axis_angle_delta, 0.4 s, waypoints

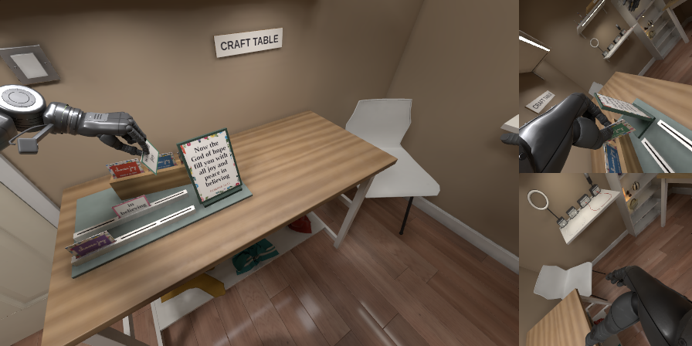R 428 -315 352, 84 25 -47, 4 -91 -42, 96, tips 15 -12 123, 21 106 124, 4 106 125, -13 107 122, -28 104 102. L 480 423 218, 29 -24 -93, -44 83 -35, 0, tips 15 -41 124, 17 -53 125, 6 -45 63, -10 -43 56, -22 -42 51. Base. Camera 119 20 537, 72 17 -67, 22 -98 -2

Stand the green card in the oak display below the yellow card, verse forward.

right position: 0.0 0.0 0.0
left position: 0.8 0.1 1.2; rotation: 0.26 0.36 0.90 18.7; thumb: 0.1 -0.9 -0.4; index: 0.2 1.0 -0.4; middle: 0.0 0.0 0.0; ring: 0.0 0.1 0.0; little: 0.1 0.0 0.0
base: 0.0 0.0 0.0
